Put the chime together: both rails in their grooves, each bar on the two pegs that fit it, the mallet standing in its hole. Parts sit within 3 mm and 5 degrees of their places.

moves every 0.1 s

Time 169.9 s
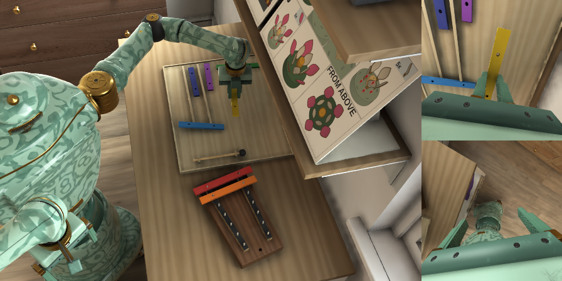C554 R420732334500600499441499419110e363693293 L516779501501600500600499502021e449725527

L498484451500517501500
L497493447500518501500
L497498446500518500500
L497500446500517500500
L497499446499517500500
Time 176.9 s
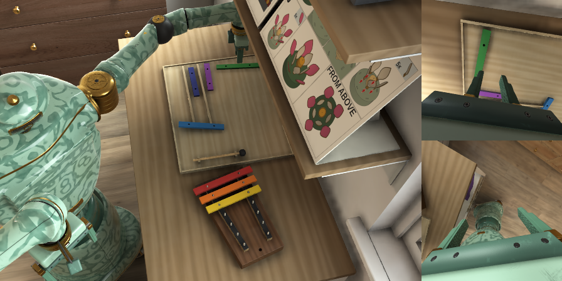C554 R420732334500600500441499419110e363693293 L521779550500600499511499401036e453725525

L503514529502503499500
L502517518
L501518510501501500500
L501514504
L501507501
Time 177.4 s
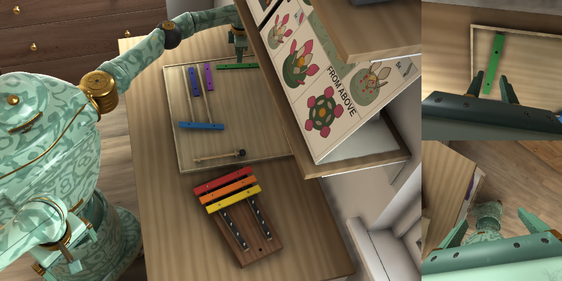C554 R420732334500600500441499419110e363693293 L521787559500600499508499400036e460727521

L500502500
hold
hold
hold
L499509499
L498519499
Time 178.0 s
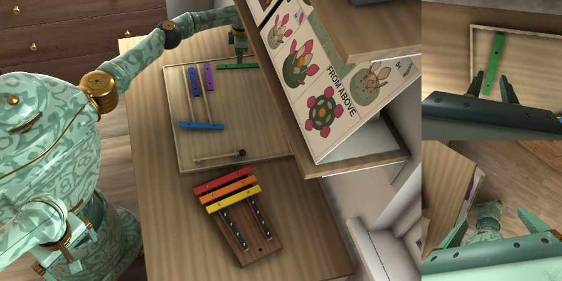C554 R420732334500600499441499419110e363693293 L521788559500600500508500400036e460728521

L499521500
L500517500
L500512500
L499509500
L499506500
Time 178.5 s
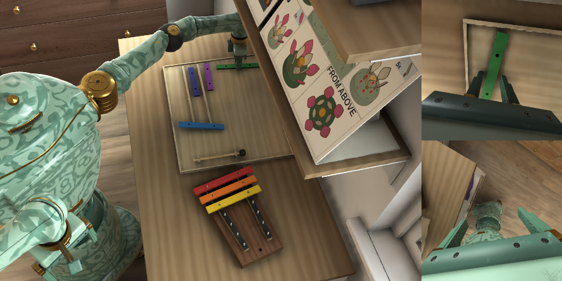C554 R420732334500600500441499419110e363693293 L521797558500600500508500400036e462729520

L500504500
hold
hold
hold
L499499500500500500464
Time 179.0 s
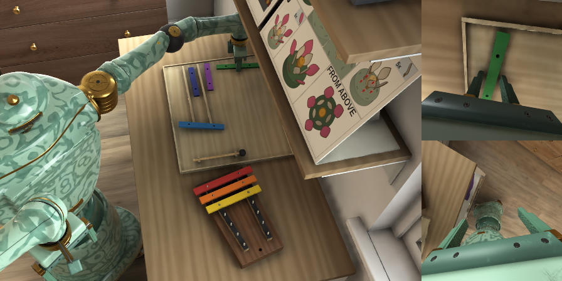C554 R420732334500600499441499419110e363693293 L521799559500600500508500400036e462729519

hold
hold
hold
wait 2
L500488499
L500476498
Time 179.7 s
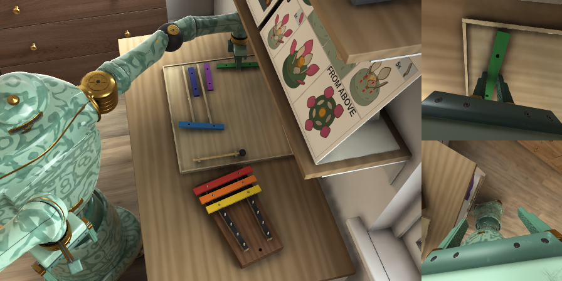C554 R420732334500600499441499419110e363693293 L521797558500600500508500400021e461729520

L499465496500499500500
L499461490500498500500
L499460477500497500500
L498464464500496500500e481497513
L497476453500496500500e482498511
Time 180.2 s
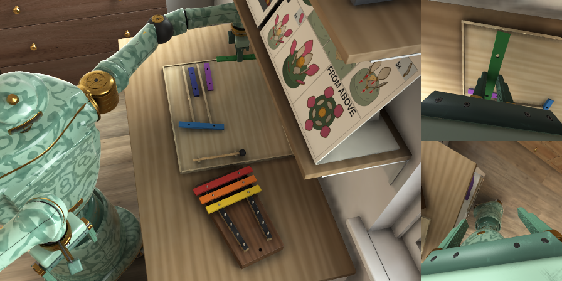C554 R420732334499600499441499419110e363693293 L521778549500600501512501401021e453725525

L496488446499497500500
L496496442499497501500
L497498441498496501500
L496500440499496501500
L496500441499496500500
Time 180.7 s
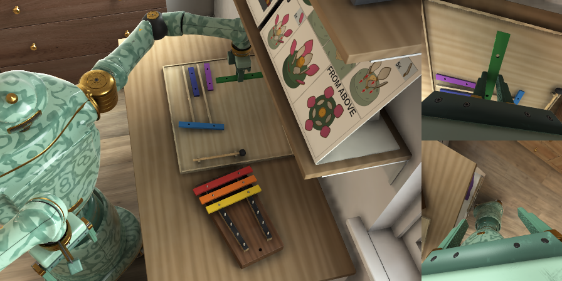C554 R420732334499600499441499419110e363693293 L521775517500600501519501402021e449723527

L496500441499497500500e510501494
L496500441499497501500e513503492
L496501440499496501500e518504489
L496500441499496500500
L496500442499497500500
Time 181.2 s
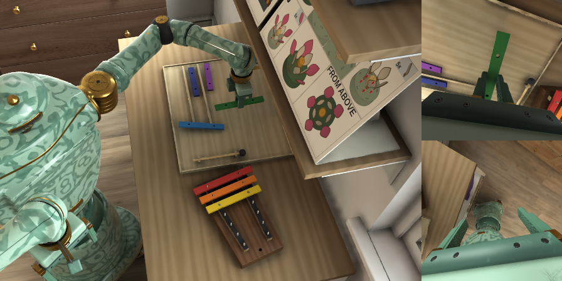C554 R420732334500600499441499419110e363693293 L520775487501600501526501403021e457724523

L497500442499497501500
L497500442499496501500
L496500442499496500500
L496499443499497500500
L496499442500497500500
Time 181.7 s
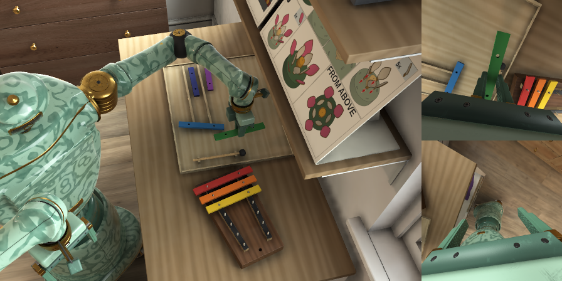C554 R420732334500600499441499419110e363693293 L520775456500600500532500405021e471728511

L497499442500496500500e527505465
L497499443499496500500e525502463
L496499443499497500500
L496500443500497500500
L497499444500496500500
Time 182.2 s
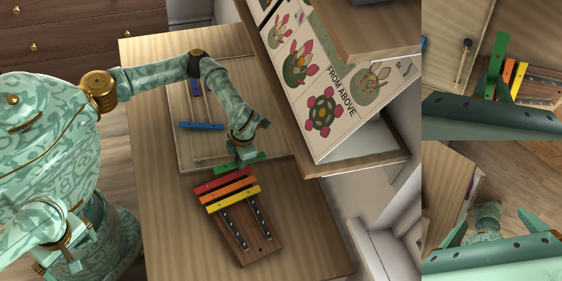C554 R420732334500600499441499419110e363693293 L520775426500600501538501408021e485730491

L497499446499496500500
L497500450499497499500
L497501454499498499500
L497503460500498500500
L498505467500498500500
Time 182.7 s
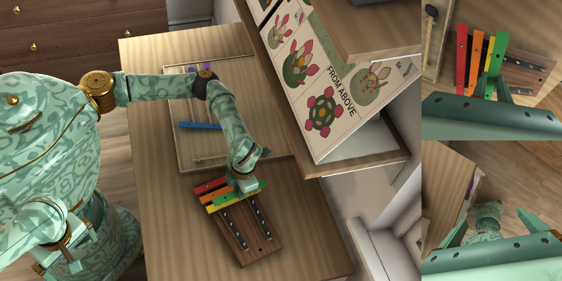C554 R420732334500600499441499419110e363693293 L520776403500600501543501410021e492730468

L499509476499498499500
L499512485
L500511494
L500507499
L500504501
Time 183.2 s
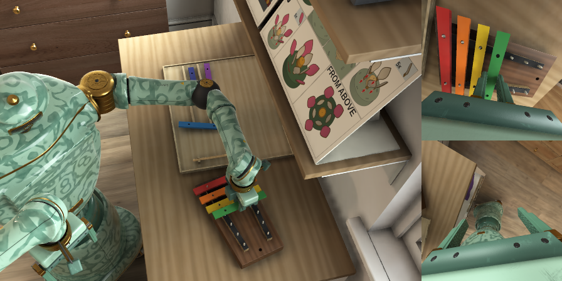C554 R420732334500600499441499419110e363693293 L520781396501600500544500410021e492733462

hold
hold
hold
L499504501
L499509501
L500510501
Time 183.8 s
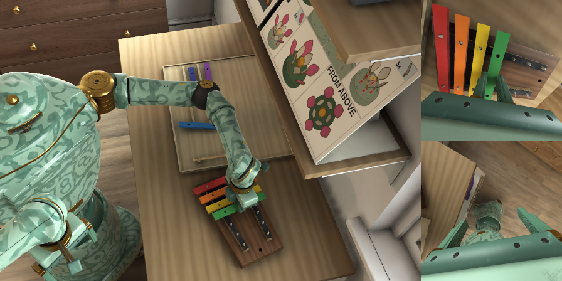C554 R420732334500600500441499419110e363693293 L520784396501600500544500410021e492734462

L500507500
L499506500
L499506500
L500506501
L500505501
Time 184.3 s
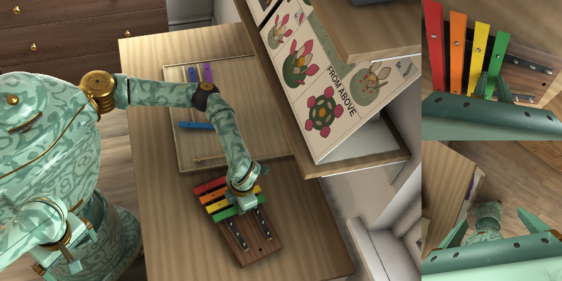C554 R420732334500600500441499419110e363693293 L520788396501600500544500410021e492736462

L499503500
hold
L499503500
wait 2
L499503500500500501510
L499503500500500501505
hold
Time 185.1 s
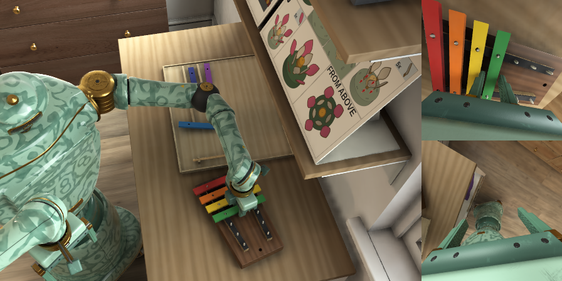C554 R420732334500600500441499419110e363693293 L520789396500600501544501410026e492737462

hold
L499493501
L500483501
L498476507500501500500
L493476518500503500500
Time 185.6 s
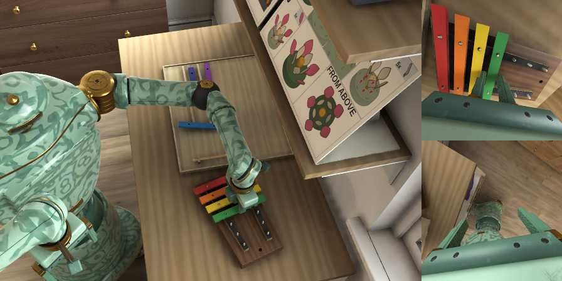C554 R420732334500600500441499419110e363693293 L520783397500600500544500410026e492734463

L489481532500505501510
L486488542499506502500
L484493549499506502500
L482497552500507502500
L481499552500507503500
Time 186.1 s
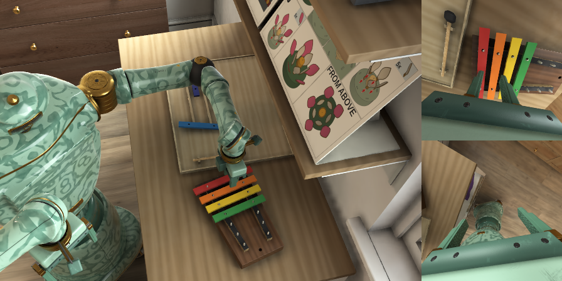C554 R420732334500600500441499419110e363693293 L511777418499600499534499406036e487731486

L482500552500507503500
L482500553500508503500
L482500553500508502500
L482500553500507502500
L482500553501507503500
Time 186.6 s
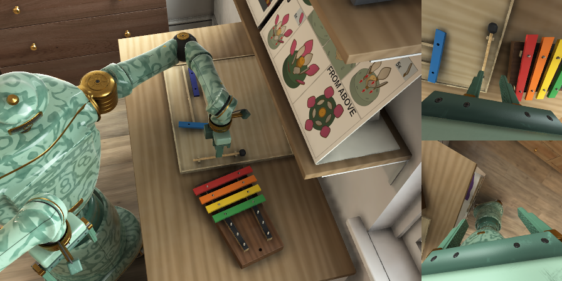C554 R420732334500600500441499419110e363693293 L501777445495600498521499402036e472728510

L482499552501507503500
L482500551501507502500
L483501548500507502500
L485502544500506502500
L487504539501505502500
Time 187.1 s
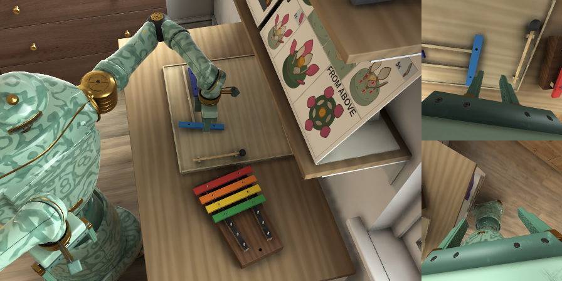C554 R420732334500600500441499419110e363693293 L492778467492600498510499401036e451722526

L489508533501505502500e473499514
L492511524500504502500
L495514515500503501500
L497514508
L498509503
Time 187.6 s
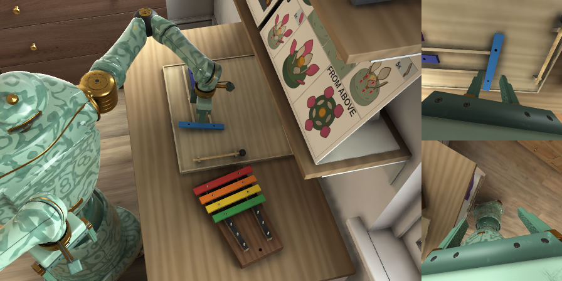C554 R420732334500600500441499419110e363693293 L487783480489599499503499400036e442722530

L499504501
L500501500
hold
hold
L500510500
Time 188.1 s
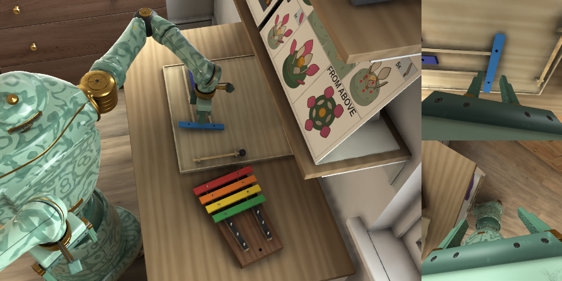C554 R420732334500600499441499419110e363693293 L487785481489599499503500400036e442722530

L500519500500500501500
L500521500
L500517500
L499513500
L499509500
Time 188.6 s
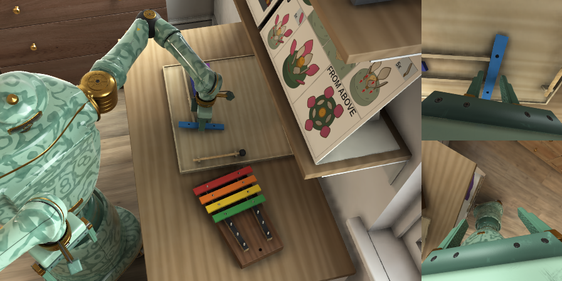C554 R420732334500600499441499419110e363693293 L487795481488599500503500400036e444723530

L500506500
L500503500
hold
L499500500
L500500500500500500464
hold
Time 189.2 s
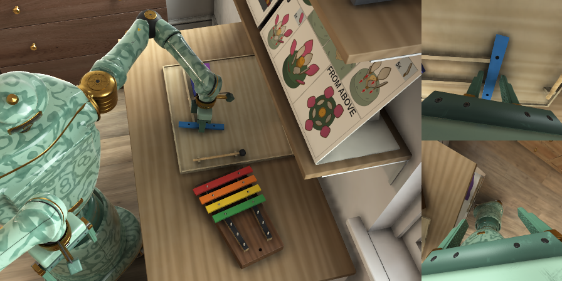C554 R420732334500600499441499419110e363693293 L487796480488599500503500400036e444723529

hold
hold
hold
hold
hold
hold
